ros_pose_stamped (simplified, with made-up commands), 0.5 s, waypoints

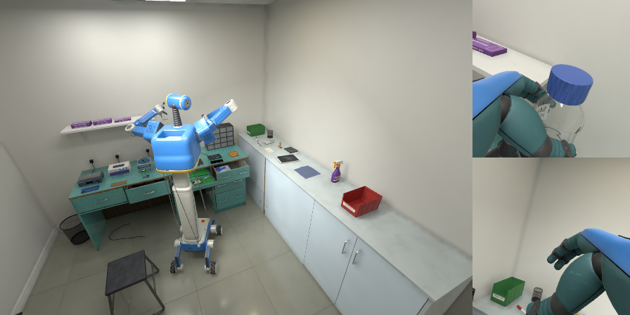R 592 -261 1391, 77 -13 -62, 37 -69 62, 65, tips 15 7 124, 21 87 126, 4 86 126. L 614 345 1443, 77 -27 -58, -33 -94 0, 61, tips 15 -9 124, 20 -84 125, 4 -84 125. Base. Camera -1561 -589 2043, 88 6 -47, 5 -100 -4
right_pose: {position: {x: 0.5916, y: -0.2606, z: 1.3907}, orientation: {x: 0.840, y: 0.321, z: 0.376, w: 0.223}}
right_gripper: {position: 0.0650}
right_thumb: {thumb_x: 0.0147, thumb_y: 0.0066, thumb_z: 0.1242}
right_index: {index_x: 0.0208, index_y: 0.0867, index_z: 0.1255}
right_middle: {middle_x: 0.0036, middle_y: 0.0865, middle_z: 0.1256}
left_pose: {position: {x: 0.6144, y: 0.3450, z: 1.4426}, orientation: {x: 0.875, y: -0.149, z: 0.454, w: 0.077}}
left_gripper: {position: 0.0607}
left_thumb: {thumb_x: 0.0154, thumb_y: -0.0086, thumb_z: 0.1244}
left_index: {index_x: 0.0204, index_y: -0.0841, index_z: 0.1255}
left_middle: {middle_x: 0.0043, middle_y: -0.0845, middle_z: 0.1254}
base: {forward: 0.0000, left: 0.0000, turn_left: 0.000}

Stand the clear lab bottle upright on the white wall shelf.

right_pose: {position: {x: 0.5914, y: -0.2603, z: 1.3910}, orientation: {x: 0.840, y: 0.321, z: 0.376, w: 0.223}}
right_gripper: {position: 0.0646}
right_thumb: {thumb_x: 0.0147, thumb_y: 0.0069, thumb_z: 0.1242}
right_index: {index_x: 0.0210, index_y: 0.0871, index_z: 0.1255}
right_middle: {middle_x: 0.0037, middle_y: 0.0872, middle_z: 0.1255}
left_pose: {position: {x: 0.6660, y: 0.5391, z: 1.4875}, orientation: {x: 0.885, y: -0.024, z: 0.464, w: 0.009}}
left_gripper: {position: 0.0452}
left_thumb: {thumb_x: 0.0196, thumb_y: -0.0537, thumb_z: 0.1123}
left_index: {index_x: 0.0202, index_y: -0.0536, index_z: 0.1195}
left_middle: {middle_x: 0.0049, middle_y: -0.0676, middle_z: 0.1214}
base: {forward: 0.0000, left: 0.0001, turn_left: 0.000}
